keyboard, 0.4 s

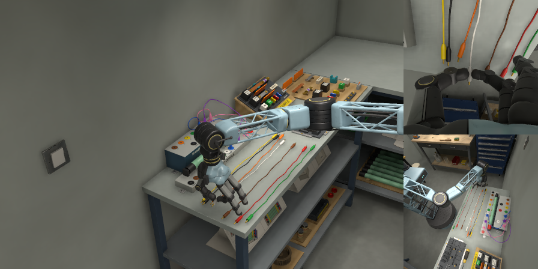R -16 1055 1244, 4 100 0, 89 -4 -45, 4, tips 0 -16 159, 30 99 174, 0 11 160, -30 100 174. Base. Camera 1099, -4 52 85, 100 7 0

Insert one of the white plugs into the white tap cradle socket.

> d9 r39 w57 i12 q15 j3 x4 index 0 -2 0 ring 0 -3 1
